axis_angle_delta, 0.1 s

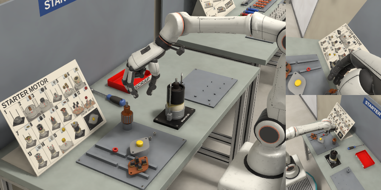R 542 126 227, 0 1 -100, 76 65 1, 32, tips 21 40 177, 34 93 178, 9 93 178, -14 57 94, -30 55 85. Base. Camera -232 1410 1109, 44 -74 -51, -86 -52 0

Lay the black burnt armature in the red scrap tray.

position: -0.8 -3.9 0.0; rotation: -0.08 0.03 -1.00 8.5; gripper: 3.2; thumb: 0.0 0.0 0.0; index: 0.0 0.0 0.0; ring: 0.0 0.0 0.0; little: 0.0 0.0 0.0
base: 0.0 0.0 0.0
